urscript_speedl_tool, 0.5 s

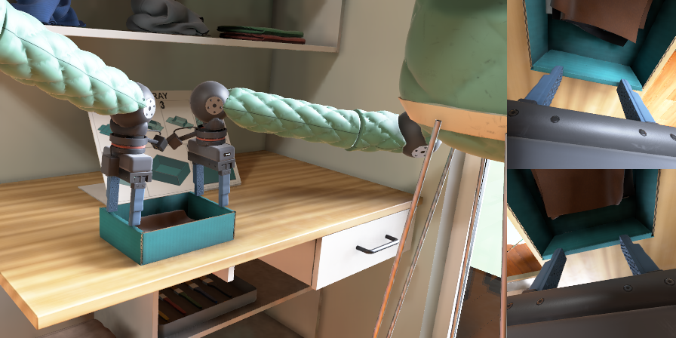R -70 340 1057, 5 100 4, -67 0 74, 78. L -229 341 913, -5 100 -5, 67 0 -74, 79. Base. Camera 1221, 2 25 97, 100 -7 0

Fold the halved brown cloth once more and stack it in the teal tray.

speedl(in_tool([-0.001, -0.002, 0.008, 0.00, 0.00, 0.00]), a=5) # right
rq_move(73) # right
speedl(in_tool([0.001, 0.002, 0.009, 0.00, 0.00, 0.00]), a=5) # left
rq_move(72) # left
set_base([0.000, 0.000, 0.000])
